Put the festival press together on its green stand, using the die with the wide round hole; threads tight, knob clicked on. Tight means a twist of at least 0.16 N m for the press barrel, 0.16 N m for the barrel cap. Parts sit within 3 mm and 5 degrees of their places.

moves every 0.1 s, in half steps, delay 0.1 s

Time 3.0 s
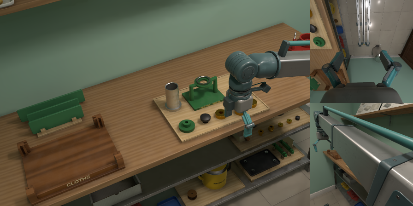C539 R547699453500600500541500409096e569648462

hold
R504500514
R508500534500498500500
R518500567500494500500
R525500596500492500500
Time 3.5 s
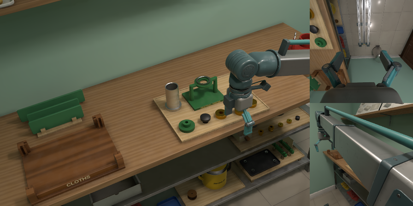C539 R548699457500600500542500409096e570648464

R529502617500490500500
R531506627500490500468
R532510628500490500500
R533514626500490500500
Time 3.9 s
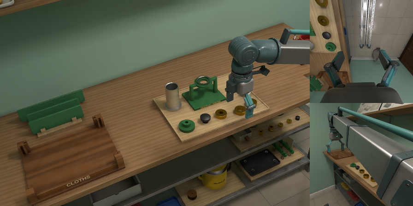C539 R553699477500600500547500412086e575649481

R532520625500490500500
R532526625500490500500
R531534622503490499500
R530542619503490499500
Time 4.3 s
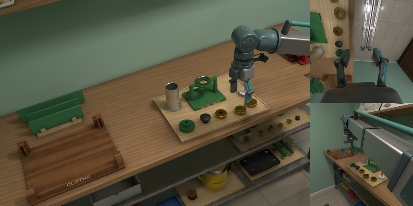C539 R559703500500600499552499415064e582652501

R529554614503490499500
R527566609500490500500
R525580596500490500500
R520596580500490500500
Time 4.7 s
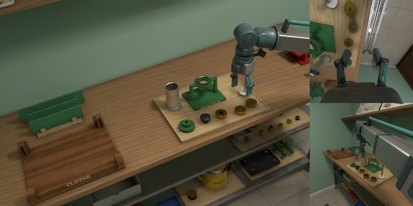C539 R564713520500600500558500418064e587660519

R516610559502490501500
R511620538502490501500
R506610522500492500500
R502590508500494500500
